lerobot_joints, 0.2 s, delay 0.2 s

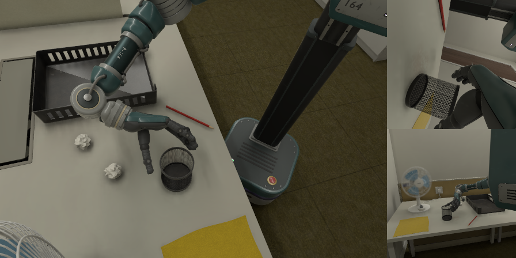R joints 42 51 -52 58 -48 95 -2, 511 -242 85, 40 79 -47, -89 46 1, 96, tips 15 -11 123, 21 105 124, 4 106 125, -12 107 122, -28 104 103. Torso joints 696. Camera 726 -104 614, -50 -20 -84, -48 88 7
{"j1.pos": 42.3, "j2.pos": 51.0, "j3.pos": -51.9, "j4.pos": 58.3, "j5.pos": -47.7, "j6.pos": 95.2, "j7.pos": -1.5, "grip.pos": 100, "thumb_x.pos": 14.6, "thumb_y.pos": -10.9, "thumb_z.pos": 123.2, "index_x.pos": 21.3, "index_y.pos": 104.9, "index_z.pos": 123.8, "middle_x.pos": 4.3, "middle_y.pos": 105.6, "middle_z.pos": 125.0, "ring_x.pos": -12.2, "ring_y.pos": 106.9, "ring_z.pos": 122.0, "little_x.pos": -28.4, "little_y.pos": 103.8, "little_z.pos": 102.6, "t1.pos": 696.3}

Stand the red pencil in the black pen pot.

{"j1.pos": 43.3, "j2.pos": 57.7, "j3.pos": -49.6, "j4.pos": 65.6, "j5.pos": -44.4, "j6.pos": 97.2, "j7.pos": 3.7, "grip.pos": 100, "thumb_x.pos": 14.6, "thumb_y.pos": -12.0, "thumb_z.pos": 122.8, "index_x.pos": 21.4, "index_y.pos": 105.4, "index_z.pos": 123.6, "middle_x.pos": 4.4, "middle_y.pos": 106.4, "middle_z.pos": 124.9, "ring_x.pos": -12.1, "ring_y.pos": 107.2, "ring_z.pos": 122.0, "little_x.pos": -28.4, "little_y.pos": 103.9, "little_z.pos": 102.6, "t1.pos": 696.2}
